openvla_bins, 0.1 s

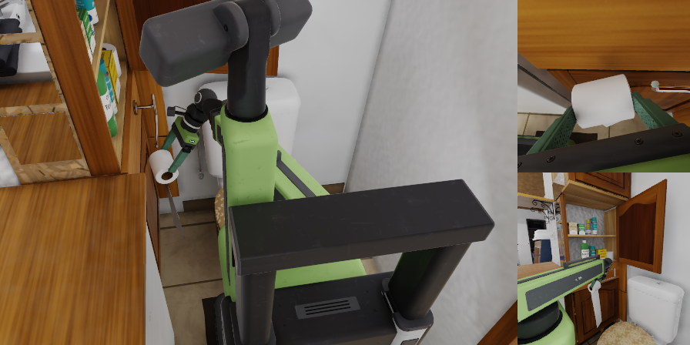R -309 -46 1451, -56 71 43, -42 -68 60, 91. Camera 1275, 3 -71 -70

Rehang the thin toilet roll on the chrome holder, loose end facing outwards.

128 127 127 126 127 129 207
